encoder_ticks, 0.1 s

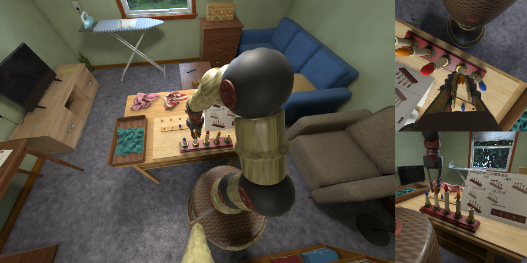R joints 3 -7 36 116 0 35 166, 419 -21 182, 0 0 -100, -18 98 0, 20. Torso joints 249. Camera 35 161 925, 46 -24 -85, -45 -89 0
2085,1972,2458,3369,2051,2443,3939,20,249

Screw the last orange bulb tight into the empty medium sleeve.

2085,1973,2459,3369,2051,2440,3951,30,249
